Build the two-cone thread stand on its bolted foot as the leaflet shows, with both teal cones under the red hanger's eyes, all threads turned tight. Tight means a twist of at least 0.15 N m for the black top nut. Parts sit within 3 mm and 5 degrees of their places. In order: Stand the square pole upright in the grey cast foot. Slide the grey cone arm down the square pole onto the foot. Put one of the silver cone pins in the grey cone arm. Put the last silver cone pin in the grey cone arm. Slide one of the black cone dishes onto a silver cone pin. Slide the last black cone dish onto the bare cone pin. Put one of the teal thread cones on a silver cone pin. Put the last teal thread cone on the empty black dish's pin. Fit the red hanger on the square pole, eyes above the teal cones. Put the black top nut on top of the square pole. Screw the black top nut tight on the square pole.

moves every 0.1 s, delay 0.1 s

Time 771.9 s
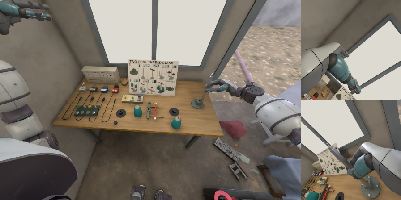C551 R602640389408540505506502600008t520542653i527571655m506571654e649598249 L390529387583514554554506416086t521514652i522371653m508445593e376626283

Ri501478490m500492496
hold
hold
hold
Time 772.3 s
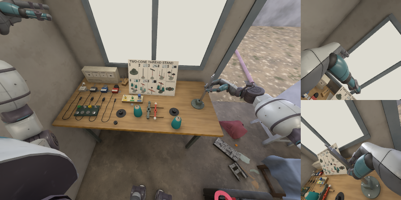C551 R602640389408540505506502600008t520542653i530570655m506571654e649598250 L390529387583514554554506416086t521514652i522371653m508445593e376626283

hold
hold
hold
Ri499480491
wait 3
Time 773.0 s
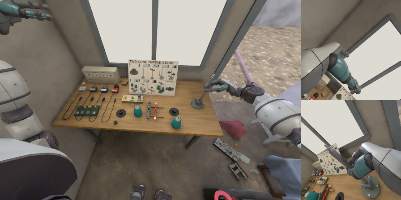C551 R602640389408540505506502600008t520542653i530570655m506572654e649598250 L390529387583514554554506416086t521514652i522371653m508445593e376626283

hold
Rt506530489i499479491
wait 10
Rt507530489
hold
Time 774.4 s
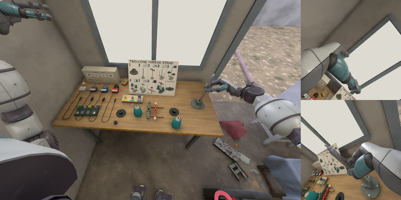C551 R602640389408540505506502600008t520542653i529570655m506571654e649598250 L390529387583514554554506416086t521514652i522371653m508445593e376626283

hold
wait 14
Rt508530488
hold
hold
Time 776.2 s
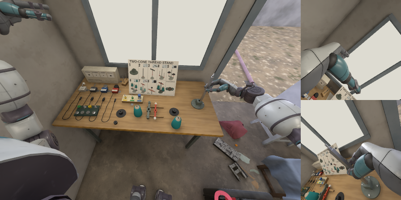C551 R602640389408540505506502600008t521542653i529570655m506571654e649598250 L390529387583514554554506416086t521514652i522371653m508445593e376626283

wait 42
Rm500493497
hold
hold
hold
hold
hold
hold
hold
hold
hold
hold
hold
hold
hold
hold
hold
hold
hold
hold
R499500501
R498501503
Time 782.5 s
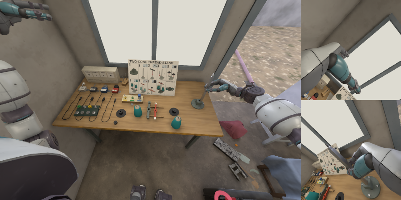C551 R602640389408540505506502600008t521543653i529570655m505571654e649598250 L390529387583514554554506416086t521514652i522371653m508445593e376626283

R496501505
R496501505
R497501504
R498501502
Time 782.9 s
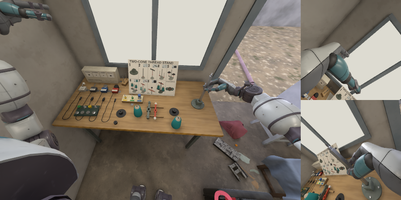C551 R601641391408540504506502600008t521543653i529570655m505571654e648598251 L390529387583514554554505416086t521514652i522371653m508445593e376626283

R499501500
R500502499
R500503500
R500503500
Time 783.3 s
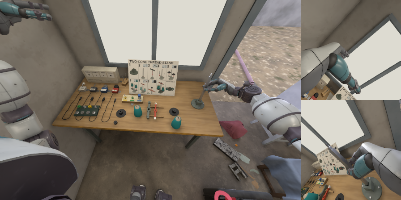C551 R601641391408540505506502600008t521543653i529570655m505571654e647599252 L390529387583514554554506416086t521514652i522371653m508445593e376626283

R500503500
R501504500
R501504499
R501504499
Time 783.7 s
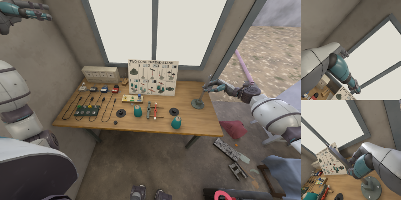C551 R601643391408540504506502600008t521543653i529570655m505571654e647600252 L390529387583514554554505416086t521514652i522371653m508445593e376626283

R501504499
R501505499
R502505498
R502505498
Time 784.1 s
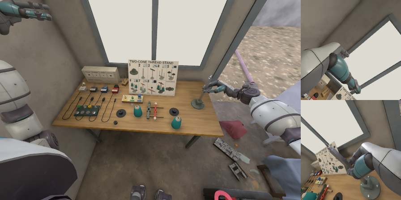C551 R601645391408540505506502600008t521543653i529570655m505571654e646601252 L390529387583514554554506416086t521514652i522371653m508445593e376626283

R502505498
R501505498
R501505498
R501505498
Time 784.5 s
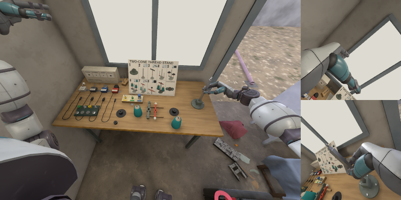C551 R602647390408540505506502600008t521543653i529570655m505572654e646602251 L390529387583514554554505416086t521514652i522371653m508445593e376626283

R501505499
R501505500
R501504500
R500504499
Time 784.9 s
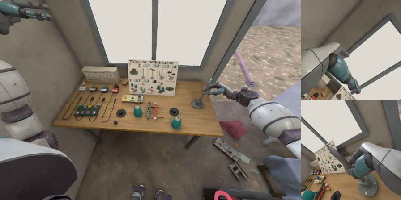C551 R602649390408540505506502600008t521543653i529570655m505572654e645603251 L390529387583514554554505416086t521514652i522371653m508445593e376626283

R500505499
R500505500
R500505500e500499502
R500500500
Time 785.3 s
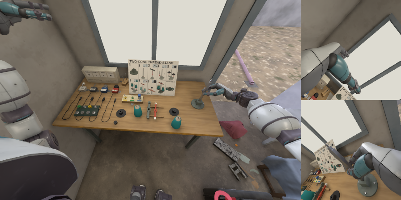C551 R602651390408539505506502600008t521543653i529570655m505572654e644604252 L390529388583514554554506416086t521514652i522371653m508445593e376626283

hold
R500499500
hold
hold
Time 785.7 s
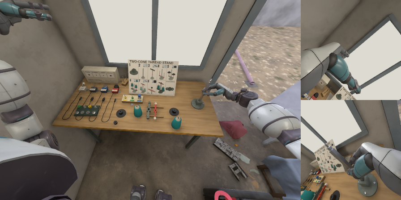C551 R602651389408540505506502600008t521543653i529570655m505572654e644603252 L390529387583514554554505416086t521514652i522371653m508445593e376626283

hold
Rt506530488
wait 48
R500500500t505527490i500481492
Rt502513496i500491497m501497498
Rt500499500i500501500m500501500
hold
hold
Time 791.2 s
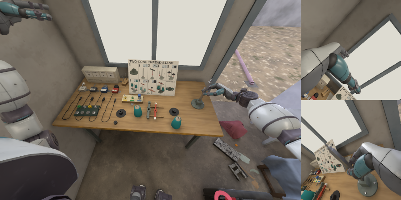C551 R602651389408540505506502600010t521541653i529571655m505573654e645603252 L390529387583514554554506416086t521514652i522371653m508445593e376626283

Rt501500500i500501500m500501500
Rt500499500i500502500m500502500
Rt501495500i500506500m500506500
Rt501493500i500508500m500507500
Rt500496500m501504500
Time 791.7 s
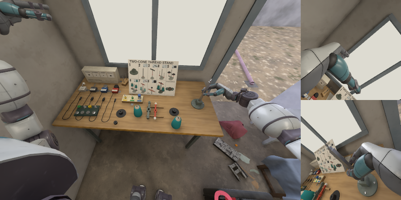C551 R602651389408540504506502600016t521539653i529575655m505576654e645603252 L390529387583514554554505416086t521514652i522371653m508445593e376626283

Rt500499500i501503500
Rt500501500
hold
R508497499
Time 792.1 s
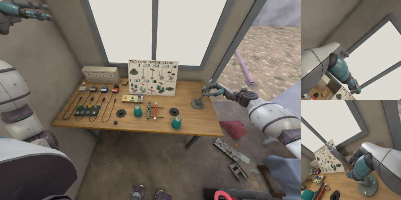C551 R602651389408540504506502600025t521535653i530581655m506580654e645603252 L390529387583514554554505416086t521514652i522371653m508445593e376626283

R518493499
R529490499
R535489498
R535489498
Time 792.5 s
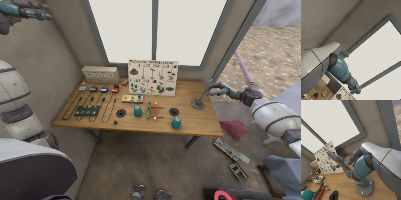C551 R609648389408540505506502600025t521535653i530581655m506580654e646602252 L390529387583514554554506416086t521514652i522371653m508445593e376626283

R530489498
R519493499
R508497500
hold
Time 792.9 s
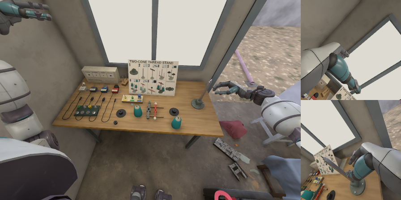C551 R621644388408540505506502600025t521535653i530581655m506580654e647599253 L390529387583514554554506416086t521514652i522371653m508445593e376626283

hold
hold
hold
hold
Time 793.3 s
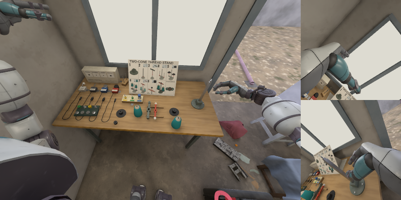C551 R622644388408540504506502600025t521535653i530581655m506580654e647599253 L390529387583514554554505416086t521514652i522371653m508445593e376626283

hold
hold
hold
hold
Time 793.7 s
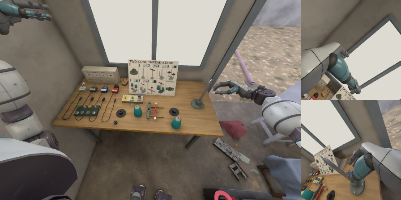C551 R622644388408540505506502600025t521535653i530581655m506580654e647599253 L390529387583514554554506416086t521514652i522371653m508445593e376626283

hold
hold
hold
hold
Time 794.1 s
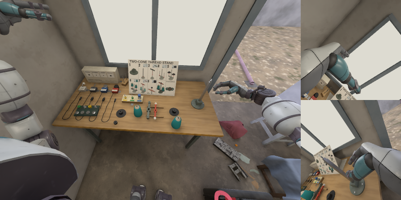C551 R622644388408540505506502600025t521535653i530581655m506580654e647599253 L390529387583514554554506416086t521514652i522371653m508445593e376626283

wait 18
Rt500494501i499508501m500495496
Rt500479503i497525503m501480481
Rt500467501i494537500m502474458
Rt500460497i493534497m502483451
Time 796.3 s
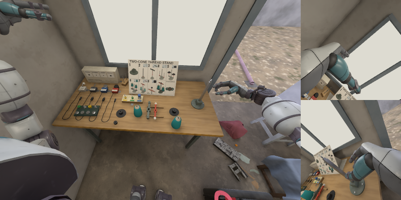C551 R622644388408540505506502600040t521522656i528599658m507565640e647599253 L390529387583514554554506416086t521514652i522371653m508445593e376626283

Ri495523495m501494465
Rt500484497m501499485
Rm500500494
Rm500501496
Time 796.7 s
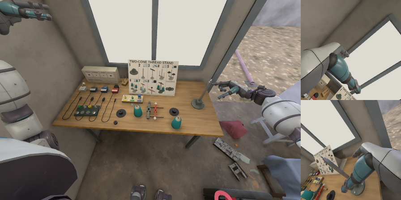C551 R622644388408540505506502600082t521487652i522626654m508553597e647599253 L390529387583514554554506416086t521514652i522371653m508445593e376626283

hold
Ri500503499
hold
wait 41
R495484496500503500500t500501500i499498500
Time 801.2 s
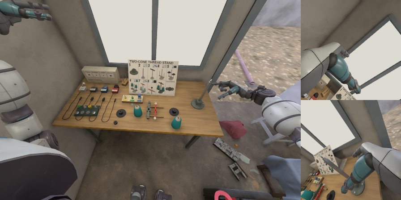C551 R622644388408540505506502600084t521486652i522628653m508554593e647599253 L390529387583514554554506416086t521514652i522371653m508445593e376626283

R489467492499505499500t500504501i499495501
R485451487498507497500t500507501i500493501e528468465
R482445485498509497500t500509501i500494500e529458464
R480441484498510497500t500510500i500495498e528453465
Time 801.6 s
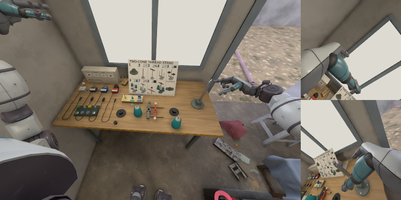C551 R617629385410542511514504599072t521492653i521616656m508554593e653592243 L390528387583514554554506416086t521514652i522371653m508445593e376625283

R479440485498510497500t500511500i500498498e524452470
R476448485498509497500t500511500e519453475
R474452485498509498500t500511500i500497499
R474467486498509498500t500511500i500493500
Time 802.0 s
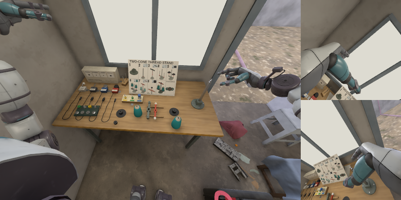C551 R607606379415547523529506596057t521506653i522612655m508554593e664572231 L390528387583514554554506416086t521514652i522371653m508445593e376626283

R474488488498507498500t500511500i500490500
R474499491498506499500t500510500i500490500
R474502492498506499500t500509500i500489500e502488500
R473504492499505498500t500509500i500489500e501495500
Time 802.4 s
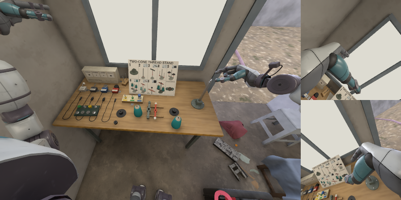C551 R597601375419550531539507592037t521519653i522600655m508554593e667561226 L390529388583514554554505416086t521514652i522371653m508445593e376626283

R471511491499505498500t500508500i501490500e498510502
R469519491498506498500t501505499i501493499m500500499
R467523491498506498500t500498500i500498500
R461527490499507498500t500499500i500499500
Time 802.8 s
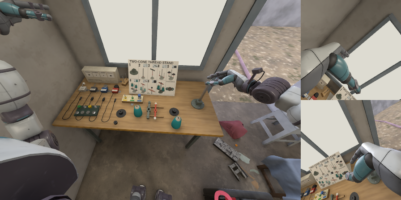C551 R584607371423553536547508588023t522528653i523589654m508554593e667563227 L390529387583514554554505416086t521514652i522371653m508445593e376626283

R454534488498508498500t500504499i500495499
R450537487498509498500t501516497i502484497m500500497
R449536487499510497500t500501500i499500500m500501501e479551518
R448537487498510497500i499505501e474553521
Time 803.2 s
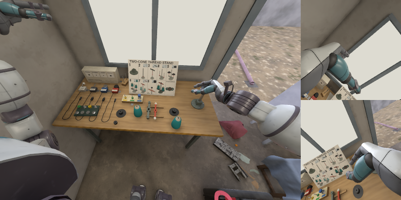C551 R566621366430556544557508581011t522535651i524579653m508554591e662580231 L390529387583514554554505416086t521514652i522371653m508445593e376626283

R448538487498509497500m500500502e469555522
R448538487498509496500e463557521
R447539486498509496500e458557521
R447538487498510497500e453556520
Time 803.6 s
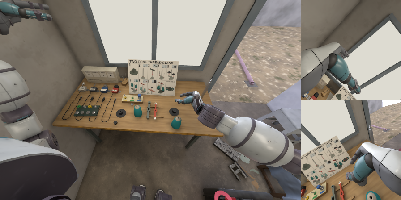C551 R544636361439561551568507573022t522529653i522587654m508554593e649603239 L390529387583514554554505416086t521514652i522371653m508445593e376626283

R447540487497510497500e448555518
R447539488497510496500e443553517
R447539489497511496500e437551516
R450540491496514495500e431549516
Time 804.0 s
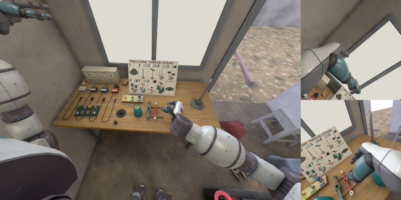C551 R523653356450565557579507561022t522528653i522587654m508554593e628625246 L390529388583514554554506416086t521514652i522371653m508445593e376626283

R453538494496517494500e425543516
R459533498496517494500e428534515
R467528500496516494500e435526514
R476522501496514495500e447518511
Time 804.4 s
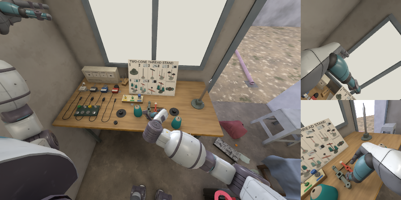C551 R506667354469570564591503541022t522528653i522587654m508554593e599643252 L390528388583514554554506416086t521514652i522371653m508445593e376625283

R483516502497511496500e459511509
R491508502498506497500
hold
R500501500
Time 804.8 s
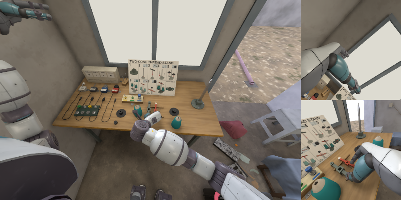C551 R500673354481574564596500529022t522528653i522587654m508554593e582649255 L390529388583514554554505416086t521514652i522371653m508445593e376626283

hold
hold
hold
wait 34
R497506512500501500500
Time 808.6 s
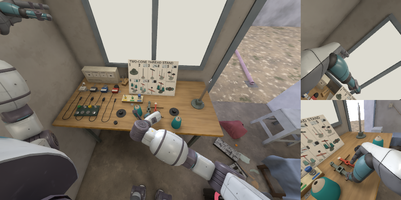C551 R500673354481574564596500529022t522528653i522587654m508554593e582649256 L390529388583514554554506416086t521514652i522371653m508445593e376626283

R494512524500502500500
R493515529e484499515
R493515526500501501500e487498514
R494512520e490498511
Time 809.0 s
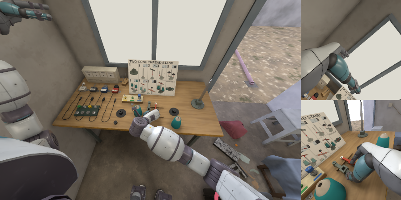C551 R498677362482574565596499527022t522528653i522587654m508554593e577649259 L390529387583514554554506416086t521514652i522371653m508445593e376626283

R496508514
R499505507
hold
hold
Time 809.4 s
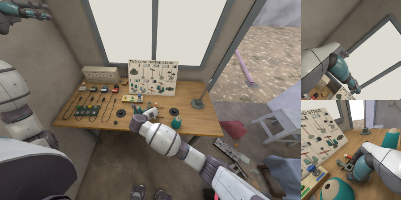C551 R497681368482574565596500527022t522528653i522587654m508554593e573648262 L390528387583514554554506416086t521514652i522371653m508445593e376626283

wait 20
Rt500502500i500498500
Rt500505500i501496500
hold
Rt499499500i500496500
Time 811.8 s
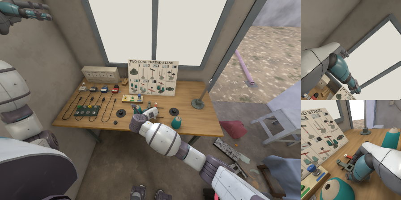C551 R497681368482574565596500527020t522530653i523585654m508554593e573648262 L390529387583514554554506416086t521514652i522371653m508445593e376626283

Rt500497500i500497500
Rt500502500i500499500
Rt501512498i501491498m500500497
R499500500t502521495i503483495m500499496
Ri503482494m500500496
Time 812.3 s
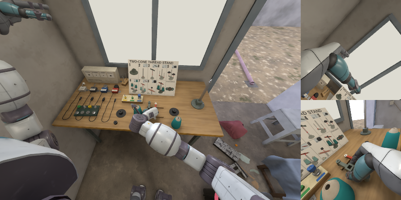C551 R497681368482574565596500527016t522532653i523582655m508554592e573648262 L390529387583514554554506416086t521514652i522371653m508445593e376626283

Rt502518495i503481494m500500496
Rm500500496
Rt502519495m500500496
Ri502481494m500500496
